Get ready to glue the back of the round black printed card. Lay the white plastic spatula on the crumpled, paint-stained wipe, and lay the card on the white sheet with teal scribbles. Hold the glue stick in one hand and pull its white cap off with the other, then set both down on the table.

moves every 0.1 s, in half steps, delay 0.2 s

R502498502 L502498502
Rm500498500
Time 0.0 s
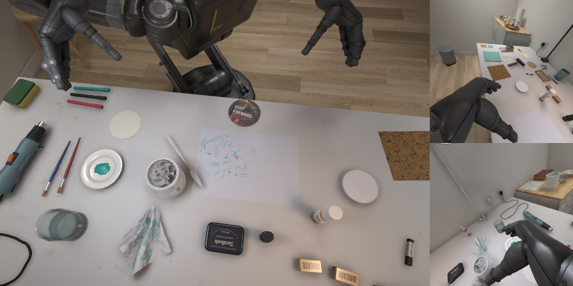C566 R436581325543562434412512453096t515488623i521606624m504606625r487607622l472604602e378589399 L564603350477568431403485518096t515512623i521394624m504394625r487393622l472396602e614581431

Ri498500500m500481499r500489501l500498501
Ri496500500m500456485r500458494l502476507
R499496504i495500500m502446462r502437467l506446496 L499498504
Rm502461457r503451448l507440468
Ri498500500m502484471l505464455
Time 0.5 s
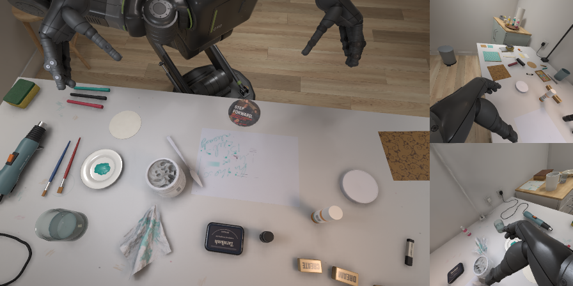C566 R437582325543562434412512454085t515488623i518605624m504570616r487574619l473587608e378589399 L564603350477568431403485518096t515512623i521394624m504394625r487393622l472396602e614581430

Rl501491466
Rm500499494l500501485
Ri500499500m500500495r500501495l500501494
R500502498t500506501i500494501
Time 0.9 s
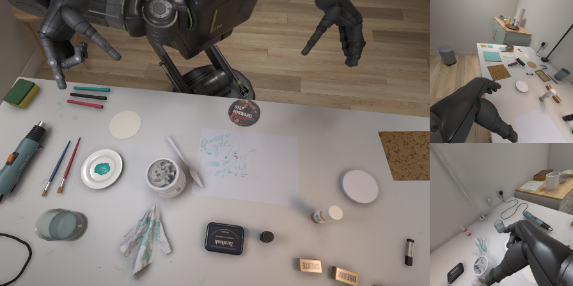C566 R436581325543562435412512454072t515488623i515605624m506543579r490539571l479538563e378589399 L564603350477568431403485518096t515512623i521394624m504394625r487393622l472396602e614581430

R499510487504500503500t500511501i500489501
R496524469507498506500t500512501i500486498
R492536449512498509500t500511499i500486492
R492550433516496512500t500511493i500487484
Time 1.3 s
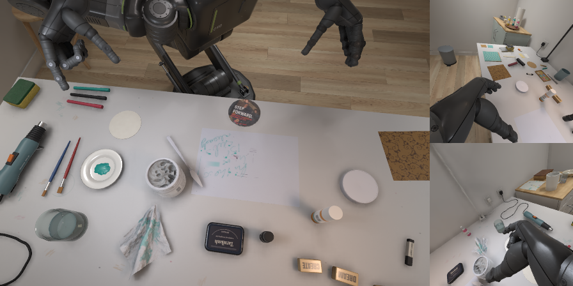C566 R436583324543563435412512454058t515496624i515595625m506544574r490540566l479539560e378589398 L564603350477568431403485518096t515512623i521394624m504394625r487393622l472396602e614581430

R491558425519496514500t500513485i501489486
R493560425519496516500t500510485i501490492
R498560432519496516500t500508489i501490497
R505560440519496518500t501511495i500494499
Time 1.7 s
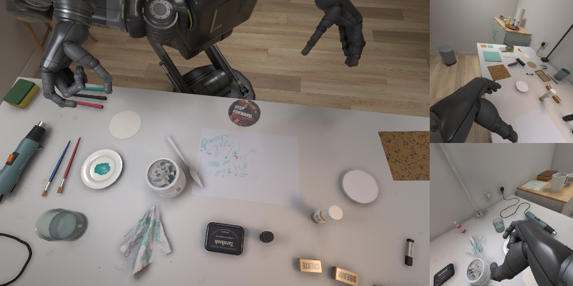C566 R435592313540572443413511452035t516511617i516578610m506544574r490540566l479539560e378588391 L564603350477568431403485518096t515512623i521394624m504394625r487393622l472396602e614581430

R509558449517496518500t501508498i500495500
R515556458516496520500t501503499i500498500
R521552468516496520500
R529550478516496522500t500500501
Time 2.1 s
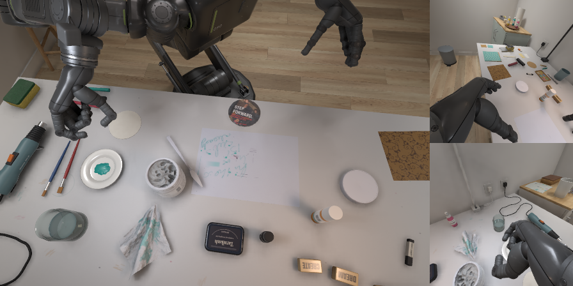C566 R435604300532583454413507451018t516523606i517569608m506543574r490540566l479539560e381585381 L564603350477568431403485518096t515512623i521394624m504394625r487393622l472396602e614581430

R535546487516496522500t500499500
R541544498516496522500t500505499i501494498m500500499r500500498l500500499e536470444
R545542509514496521500t500503500i500499500m500500501r500501500l501500500e547440459
R553538521513496523500t500505499i500496499m500500499r500500499e559424463
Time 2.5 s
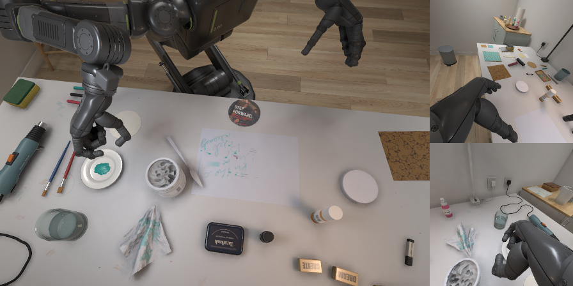C566 R440616295520592465414499449018t517523606i517568607m506543574r490540566l479539559e387583365 L564603350477568431403485517096t515512623i521394624m504394625r487393622l472396602e614581431

R559534529513496523500t500500501i499502501m500500501r500500501l500500501e567430453
R566534538513496525500
R570532547513496525500
R574530558513496525500i500501500
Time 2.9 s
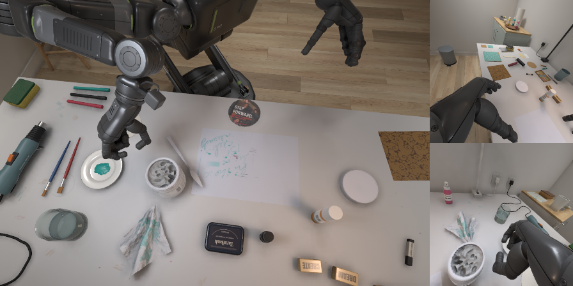C566 R450624299506596474416491446012t517527606i517566607m506543574r490540566l479539560e400568357 L564603350477568431403485517096t515512623i521394624m504394625r487393622l472396602e614580431

R576528565511498525500
R569532562512498519500e610458456
R553540550512498511500e584484459
R529554529515498499500e538514463
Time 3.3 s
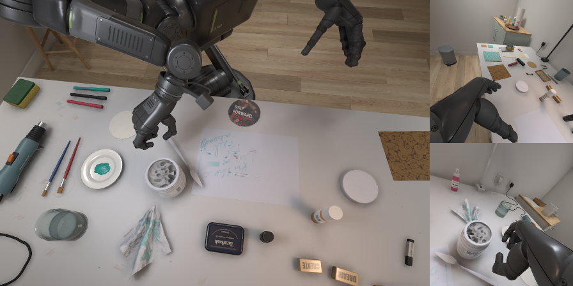C566 R463630310489598481420480444014t517526607i517567608m506543575r490540566l479539560e422556349 L564603350477568431403485517096t515512623i521394624m504394625r487393622l472396602e614580431

R504566509517498489500
R488572498516500483500
R481570492514500482500
R485560493512500484500
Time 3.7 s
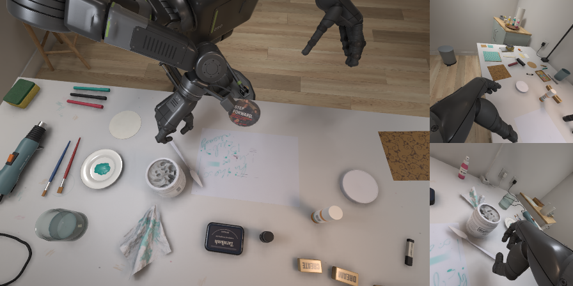C566 R468640315489599489420484442014t517526607i517567608m506543575r490540566l479539560e426558344 L564603350477568431403484518096t515512623i521394624m504394625r487393622l472396602e614581430

R491550494509500488500 L502498502
R495534497504500493500
R496522499503500496500
R498510502
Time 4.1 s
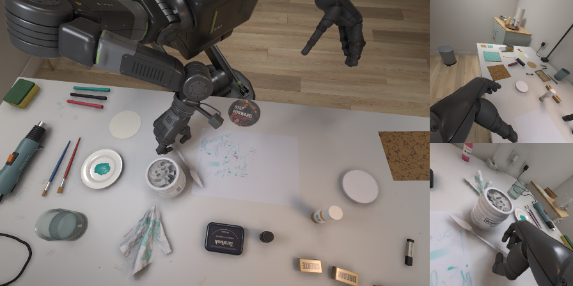C566 R466653314500600498419499441014t517526607i517567608m506543575r490540566l479539560e418568340 L564603350477568431403485518096t515512623i521394624m504394625r487393622l472396602e614580430

R500502502500500498500
hold
hold
hold
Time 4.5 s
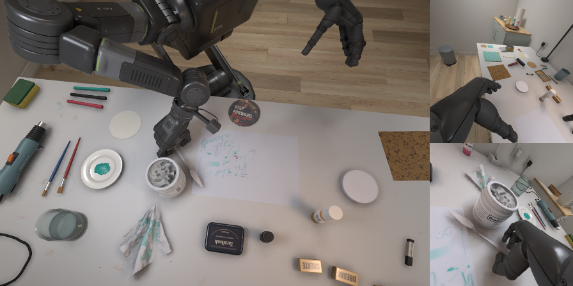C566 R466655314501600499419500441014t517526607i517567608m506543575r490540566l479539560e418569339 L564603350477568431403485518096t515512623i521394624m504394625r487393622l472396602e614581430

hold
hold
R501494504
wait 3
R500498502
